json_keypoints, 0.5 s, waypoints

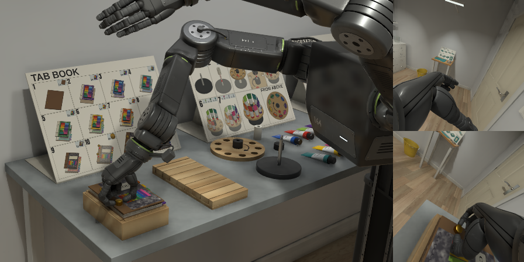R 611 -45 60, -1 -1 -100, 99 17 -1, 9, tips 12 24 90, 15 54 91, 5 36 55, -8 33 49, -18 34 44. L 627 47 490, 66 -54 -53, -63 -77 0, 81, tips 13 10 103, 18 -89 104, 3 -90 105, -11 -90 102, -24 -88 86. Base. Camera 791 1031 643, -29 -89 -35, -95 30 4
{"right": {"points": [613.0, -44.2, 179.7, 597.2, -47.8, 59.9, 625.5, -42.9, 59.5], "thumb": [11.6, 23.9, 90.1], "index": [14.9, 54.0, 91.5], "middle": [5.3, 36.5, 54.6], "ring": [-7.8, 33.4, 49.2], "little": [-18.1, 34.1, 44.4]}, "left": {"points": [548.5, 112.1, 553.9, 595.2, 8.6, 490.4, 659.1, 86.3, 490.3], "thumb": [12.7, 10.3, 103.3], "index": [17.7, -89.0, 104.3], "middle": [3.3, -89.5, 105.3], "ring": [-10.5, -90.1, 102.1], "little": [-23.6, -87.9, 85.7]}, "base": [0.0, 0.0, 0.000]}

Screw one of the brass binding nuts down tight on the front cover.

{"right": {"points": [613.7, -45.4, 180.0, 603.0, -52.2, 60.0, 624.5, -38.2, 60.0], "thumb": [14.6, 26.9, 90.1], "index": [14.7, 54.4, 91.1], "middle": [5.3, 36.5, 62.6], "ring": [-8.8, 33.4, 55.2], "little": [-18.1, 33.1, 50.4]}, "left": {"points": [548.8, 112.4, 553.7, 595.5, 8.9, 490.2, 659.3, 86.7, 490.2]}}
